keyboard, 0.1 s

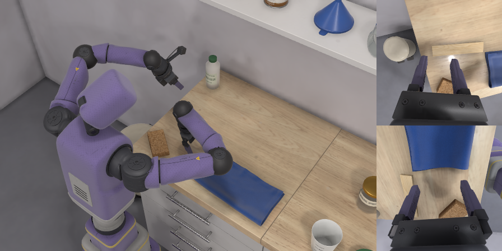R -17 1316 1038, 23 97 -2, -60 12 -79, 68. L -85 1247 1274, 43 87 26, 53 -1 -85, 37. Camera 1438, -3 76 65, 100 3 0

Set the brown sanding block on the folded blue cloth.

R> a21 f4 w15 e6 j1 L> a8 r3 w20 q4
